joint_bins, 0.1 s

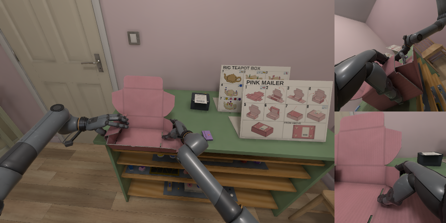R joints 20 13 -28 94 2 -36 67, 677 -18 823, 39 64 -66, 92 -24 31, 66, tips 26 9 124, 28 93 125, 6 91 124, -16 86 121. L joints 38 51 -19 68 134 -76 -86, 630 217 871, 20 -66 -73, -4 73 -68, 96, tips 17 12 122, 29 -105 124, 6 -105 125, -18 -105 121. Torso joints 548. Base. Camera 135 -2 1321, 82 -2 -57, -3 -100 0

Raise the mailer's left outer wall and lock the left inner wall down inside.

131 132 126 128 137 129 125 228 128 127 128 129 130 128 128 131 128 128 132 128 127 129 128 129 128 128 129 227 128 130 128 128 128 128 128 128 128 128 128 128 128 128 128 128
